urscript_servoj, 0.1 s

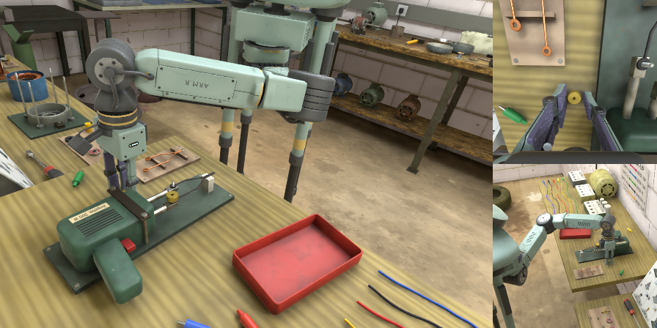R joints -34 103 81 92 77 98 -36, 746 -120 923, 0 0 -100, 39 92 0, 28. Torso joints 609. Camera 1180 226 1336, -82 -21 -53, -31 95 11
servoj([-0.5981, 1.7905, 1.4213, 1.6008, 1.3416, 1.7097, -0.6344])
rq_move(195)
set_torso([0.609])

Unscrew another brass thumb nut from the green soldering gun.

servoj([-0.5953, 1.7997, 1.4080, 1.5913, 1.3332, 1.7243, -0.5800])
